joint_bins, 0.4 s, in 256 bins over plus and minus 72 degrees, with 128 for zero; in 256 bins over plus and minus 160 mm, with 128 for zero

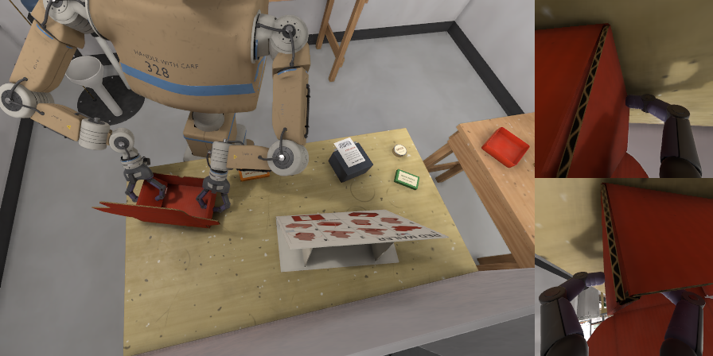R joints 53 35 -93 115 -29 -59 29, 384 -113 35, 55 28 -79, -21 96 20, 43, tips 0 -32 130, 0 28 129. L joints 65 15 -112 107 -52 -69 77, 374 100 9, 61 -11 -78, 3 99 -11, 5, tips 0 9 129, 0 -12 127. Torso joints 546. Base. Camera 595 296 889, -40 -2 -91, -16 99 5

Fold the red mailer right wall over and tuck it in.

128 128 128 128 129 128 128 87 128 126 129 128 131 129 128 128 128 128 128 128 128 0 128 128 128 128 128 128 128 128 128 128
